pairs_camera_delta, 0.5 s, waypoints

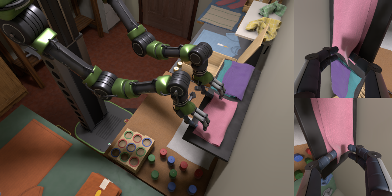R 228 118 844, 67 69 27, 53 -20 -82, 24, tips 0 -21 146, 12 20 146, -12 20 146. L 327 -11 935, 66 70 28, -54 19 82, 24, tips 0 21 145, 12 -20 146, -12 -21 147. Base. Camera 1909, -1 -59 -81

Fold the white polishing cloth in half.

R: position x=-102 y=-47 z=+41 rotation rx=-5.0 ry=+6.7 rz=-5.0 grip=-1 thumb thumb_x=+0 thumb_y=+0 thumb_z=+0 index index_x=+0 index_y=+0 index_z=+0 middle middle_x=+0 middle_y=+0 middle_z=+0 | L: position x=-102 y=-46 z=+41 rotation rx=-5.3 ry=+6.9 rz=-4.9 grip=+1 thumb thumb_x=+0 thumb_y=+0 thumb_z=+0 index index_x=+0 index_y=+0 index_z=+0 middle middle_x=+0 middle_y=+0 middle_z=+0 | base forward=+0 left=+0 turn_left=+0.0
